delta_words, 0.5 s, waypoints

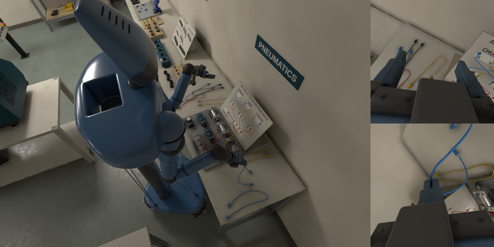R 230 1109 473, 67 74 4, -73 65 19, 3. L 69 997 1121, 59 64 49, 64 0 -77, 94. Base. Camera 2134, -8 82 57, 100 10 0

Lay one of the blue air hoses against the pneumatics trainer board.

R left 140 down 139 away 26 tipnear 2 tipleft 31 close 3 L right 0
